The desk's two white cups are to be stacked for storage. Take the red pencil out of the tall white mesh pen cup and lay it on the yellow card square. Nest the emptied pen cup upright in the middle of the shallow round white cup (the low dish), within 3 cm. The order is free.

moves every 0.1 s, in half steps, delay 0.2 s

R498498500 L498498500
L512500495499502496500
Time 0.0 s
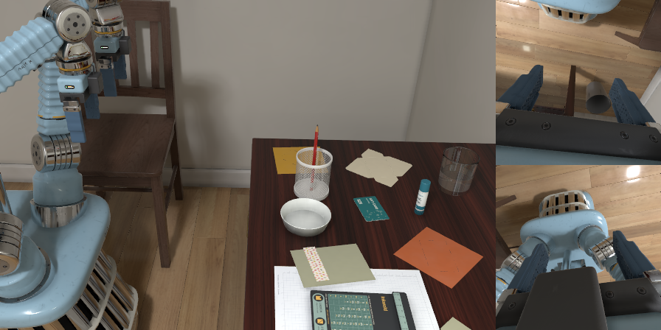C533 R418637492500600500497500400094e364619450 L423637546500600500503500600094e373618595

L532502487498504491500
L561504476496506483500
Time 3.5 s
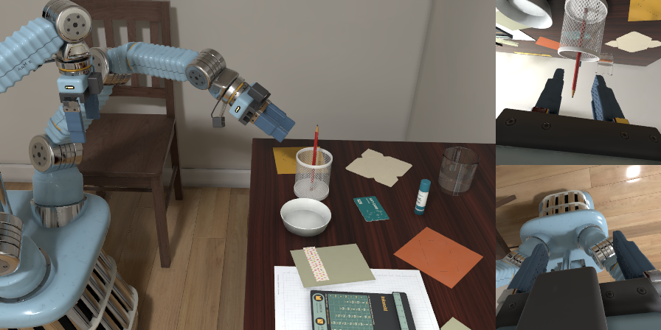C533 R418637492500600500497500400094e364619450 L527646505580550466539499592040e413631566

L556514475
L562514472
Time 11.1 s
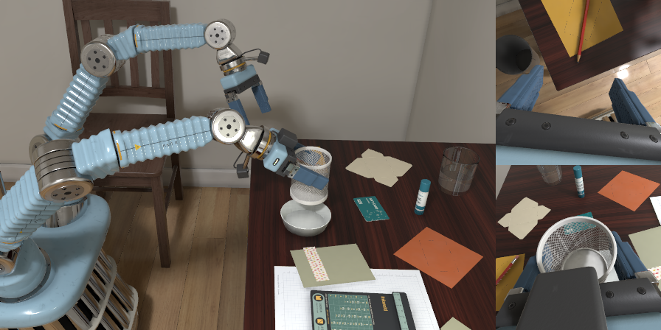C533 R542656475587550505505500400082e414638452 L509661552539588474445500416093e408627577

R495502480500502500500 L498496501
hold
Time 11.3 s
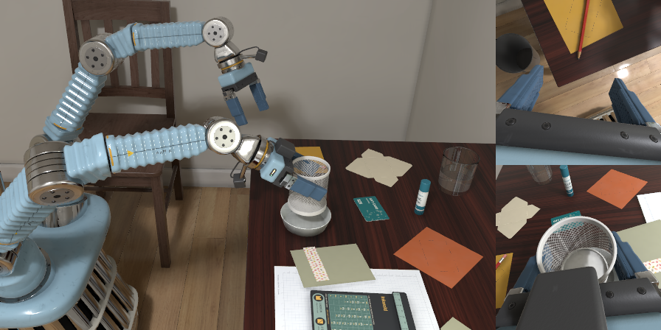C533 R541657470587550504505500400082e412637449 L508661552539588474445499416093e408627577

R498496501
hold
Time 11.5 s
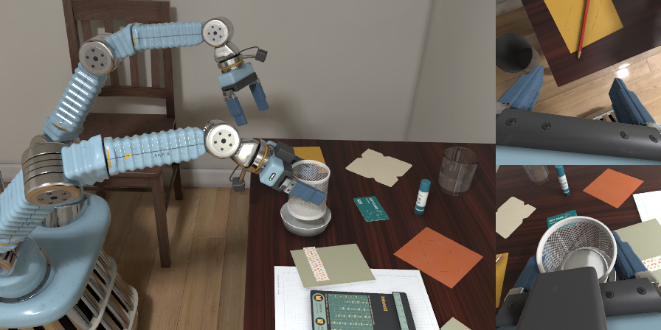C533 R541657470587550504504500400082e412637449 L508660552539588474445499416093e408627577

hold
hold
R497508497
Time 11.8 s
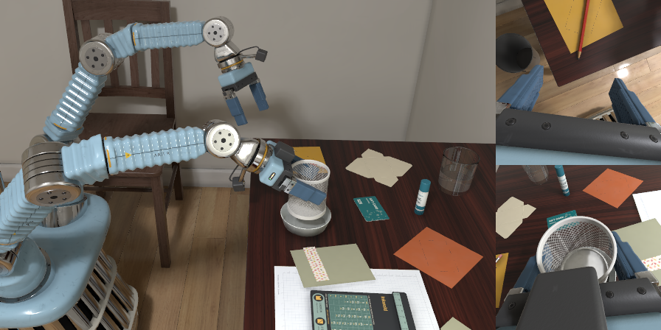C533 R541657470587550504504500400082e412637449 L508660552539588474445499416093e408627577

R495522497
R495534495
R496536499
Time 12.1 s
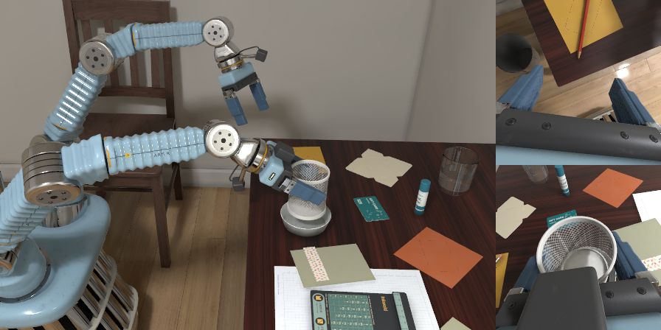C533 R541659469587550503504500400082e412637449 L508660552539588474445499416093e408627577

R498526501e504506493
R498514501
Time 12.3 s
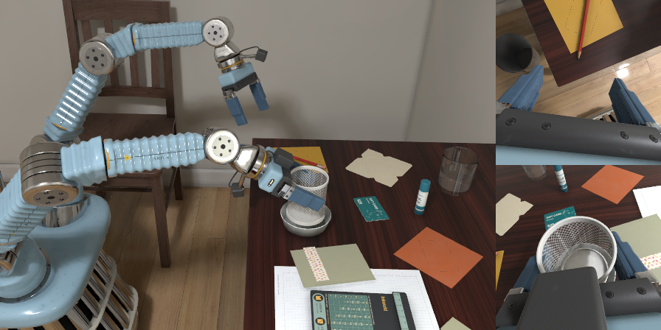C533 R540663469587550504504500400082e411636448 L508660552539588474445499416093e408627577

R498504500
hold
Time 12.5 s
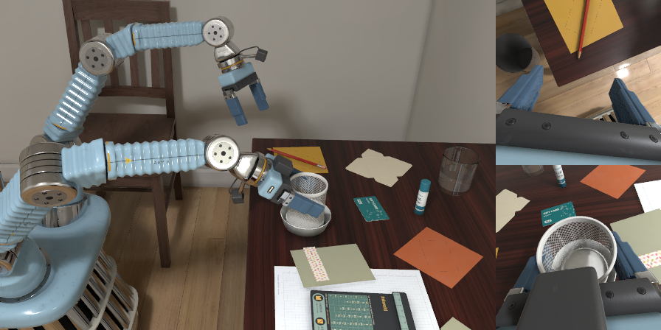C533 R540665469587550504504500400082e412637448 L508660552539588474445499416093e408627577

hold
hold
